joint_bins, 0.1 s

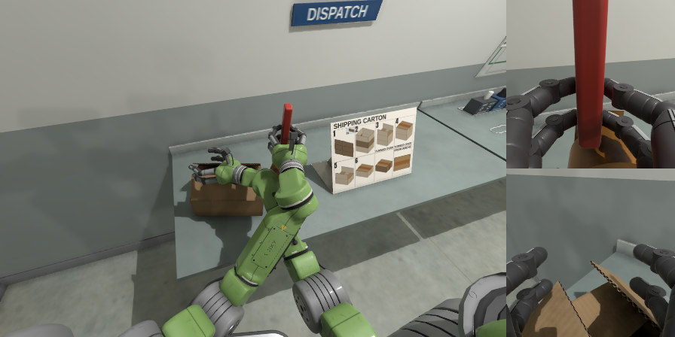R joints -17 -7 56 60 69 -55 53, 634 133 201, 57 80 -18, 82 -58 0, 81, tips 19 -48 147, 18 49 147, -18 48 147, -18 -48 147. L joints -48 15 22 94 -37 -67 146, 619 -140 328, 100 -8 -1, -8 -100 -1, 15, tips 18 14 146, 18 -17 146, -18 -16 146, -18 15 146. Torso joints 699. Base. Camera 115 -6 697, 69 -5 -72, -7 -100 0

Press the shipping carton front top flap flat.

128 130 121 126 133 133 118 163 128 128 128 128 128 128 128 128 128 128 128 128 128 125 125 127 123 132 133 2 128 128 128 128 128 128 128 128 128 128 128 128 128 128 128 128
